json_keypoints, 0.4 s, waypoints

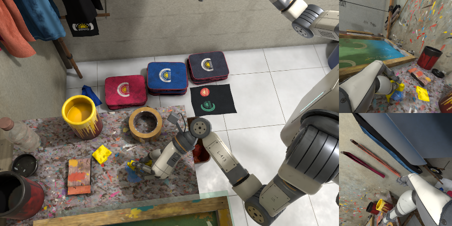R 555 -103 1048, -4 100 -9, 99 3 -12, 96, tips 15 -12 123, 21 106 124, 4 106 125, -13 107 122, -28 104 102. L 368 350 827, 67 43 -61, 46 -88 -10, 0, tips 10 -43 124, 23 -47 125, 5 -55 128, -10 -43 55, -23 -42 50. Camera 208 472 1658, 21 -35 -91, -79 -61 5
{"right": {"points": [559.7, -222.8, 1058.8, 497.3, -105.1, 1055.0, 612.5, -101.6, 1041.4], "thumb": [14.9, -12.0, 123.1], "index": [21.1, 105.6, 124.2], "middle": [3.9, 106.3, 125.3], "ring": [-12.5, 106.7, 121.6], "little": [-28.1, 104.3, 102.2]}, "left": {"points": [287.4, 298.5, 899.6, 372.6, 340.8, 825.6, 363.3, 358.3, 827.7], "thumb": [9.8, -43.3, 123.6], "index": [23.5, -46.8, 124.6], "middle": [4.5, -55.4, 127.8], "ring": [-10.2, -42.9, 55.3], "little": [-22.5, -41.7, 50.3]}}

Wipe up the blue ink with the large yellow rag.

{"left": {"points": [287.8, 297.9, 899.2, 373.0, 340.1, 825.2, 363.7, 357.7, 827.3], "thumb": [17.2, -60.3, 117.3], "index": [20.8, -39.4, 121.8], "middle": [4.9, -41.8, 121.0], "ring": [-10.3, -43.1, 55.1], "little": [-21.3, -41.0, 51.3]}}
